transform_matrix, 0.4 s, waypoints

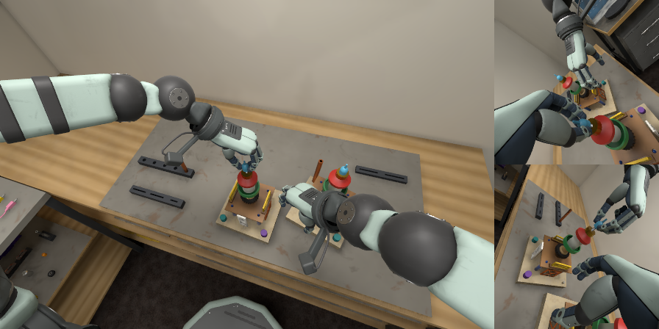R 412 -95 204, 0 0 -100, 65 76 0, 59, tips 12 4 104, 20 75 105, 5 75 105, -8 34 56. L 467 36 259, 1 -3 -100, -24 97 -3, 9, tips 14 -30 105, 19 -52 105, 6 -51 105, -8 -36 47. Base. Camera 219 -87 675, 50 23 -83, 32 -94 -7
right matrix: -0.763 0.646 0.002 0.412 0.646 0.763 0.005 -0.095 0.002 0.005 -1.000 0.204; gripper: 0.059; thumb: 0.012 0.004 0.104; index: 0.020 0.075 0.105; middle: 0.005 0.075 0.105; ring: -0.008 0.034 0.056
left matrix: -0.970 -0.241 0.014 0.467 -0.241 0.970 -0.030 0.036 -0.006 -0.032 -0.999 0.259; gripper: 0.009; thumb: 0.014 -0.030 0.105; index: 0.019 -0.052 0.105; middle: 0.006 -0.051 0.105; ring: -0.008 -0.036 0.047
base: 0.000 0.000 0.000

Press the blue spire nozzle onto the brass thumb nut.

right ring: -0.008 0.034 0.055
left matrix: -0.970 -0.241 0.012 0.466 -0.241 0.971 -0.004 0.034 -0.011 -0.006 -1.000 0.260; gripper: 0.000; thumb: 0.014 -0.038 0.103; index: 0.019 -0.047 0.103; middle: 0.005 -0.048 0.103; ring: -0.008 -0.036 0.046
